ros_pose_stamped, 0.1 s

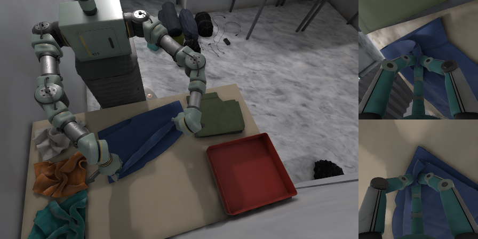R 681 -51 48, 11 0 -99, -98 -13 -11, 6, tips 0 -18 144, 9 0 146, -5 -2 146. L 501 307 45, -51 1 -86, 86 12 -50, 4, tips 0 10 146, 9 -5 146, -9 -5 145. Base. Camera 886 153 897, -41 16 -90, 27 96 5
right_pose: {position: {x: 0.6806, y: -0.0506, z: 0.0478}, orientation: {x: -0.752, y: 0.657, z: -0.043, w: 0.038}}
right_gripper: {position: 0.0056}
right_thumb: {thumb_x: 0.0000, thumb_y: -0.0176, thumb_z: 0.1442}
right_index: {index_x: 0.0091, index_y: 0.0003, index_z: 0.1459}
right_middle: {middle_x: -0.0053, middle_y: -0.0019, middle_z: 0.1463}
left_pose: {position: {x: 0.5015, y: 0.3066, z: 0.0453}, orientation: {x: -0.640, y: -0.723, z: 0.172, w: 0.198}}
left_gripper: {position: 0.0044}
left_thumb: {thumb_x: 0.0000, thumb_y: 0.0103, thumb_z: 0.1460}
left_index: {index_x: 0.0086, index_y: -0.0049, index_z: 0.1463}
left_middle: {middle_x: -0.0093, middle_y: -0.0047, middle_z: 0.1452}
base: {forward: 0.0000, left: 0.0000, turn_left: 0.000}

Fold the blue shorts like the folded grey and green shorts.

right_pose: {position: {x: 0.6870, y: -0.0498, z: 0.0361}, orientation: {x: -0.752, y: 0.657, z: -0.046, w: 0.040}}
right_gripper: {position: 0.0253}
right_thumb: {thumb_x: 0.0000, thumb_y: 0.0023, thumb_z: 0.1329}
right_index: {index_x: -0.0231, index_y: -0.0132, index_z: 0.1197}
right_middle: {middle_x: 0.0276, middle_y: -0.0158, middle_z: 0.1173}
left_pose: {position: {x: 0.5065, y: 0.3071, z: 0.0404}, orientation: {x: -0.627, y: -0.720, z: 0.193, w: 0.225}}
left_gripper: {position: 0.0260}
left_thumb: {thumb_x: 0.0000, thumb_y: -0.0148, thumb_z: 0.1296}
left_index: {index_x: -0.0220, index_y: 0.0123, index_z: 0.1197}
left_middle: {middle_x: 0.0202, middle_y: 0.0113, middle_z: 0.1208}
